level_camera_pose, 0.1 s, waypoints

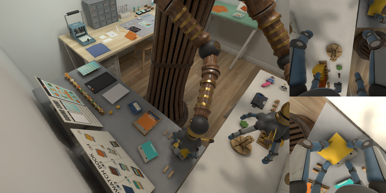R 252 828 281, 0 100 0, -79 0 -61, 84, tips 0 -52 179, 51 0 179, 0 52 179, -51 0 179. L 556 645 272, 0 100 0, -100 0 -1, 195, tips 0 110 179, 110 0 179, 0 -110 179, -110 0 179. Base. Camera 859, 2 78 62, 100 -3 0
R563707320500600500421500439084t500500500i500500500m500500500r500500500 L639661318500600500400500499195t500500500i500500500m500500500r500500500 B500500500

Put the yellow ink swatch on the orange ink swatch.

R562705320500600500420500440069t500504499i494500498m500494498r506500498
